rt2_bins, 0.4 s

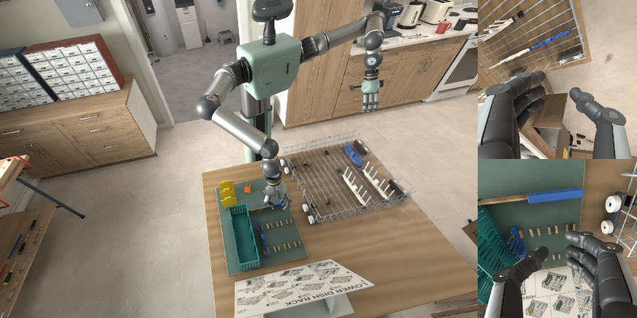R 652 -313 140, 24 3 -97, 27 96 10, 24, tips 0 -22 145, 23 20 147, 0 20 146, -23 20 146. L 471 342 301, 28 1 -96, -73 64 -21, 35, tips 0 27 145, 23 -26 146, 0 -26 146, -23 -26 147. Base. Camera 1041 -611 1014, -62 23 -75, 44 89 -10

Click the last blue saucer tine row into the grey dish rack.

0 165 57 122 127 137 129 206 128 128 128 128 128 128 128 128 128 128 128 128 128 128 128 128 128 128 183 128 128 128 128 128 128 128 128 128 128 128 128 128 128 128
